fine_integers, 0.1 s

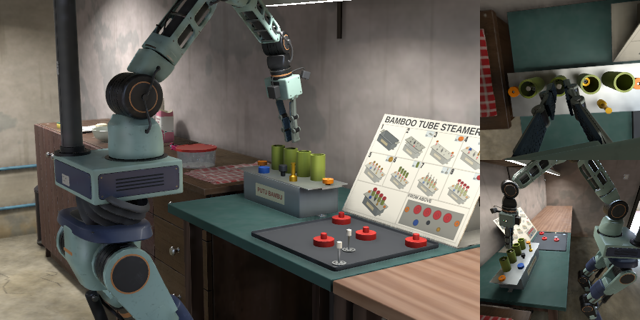R 611 163 987, 22 3 -97, 14 -99 0, 17. Base. Camera -650 -1540 1283, 53 83 -17, 84 -54 -1
61070,16321,98735,-30963,-2244,-3535,1750,0,0,0

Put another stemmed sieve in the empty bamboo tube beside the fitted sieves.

59915,13382,100135,-30967,-2244,-3502,1750,-12,11,0
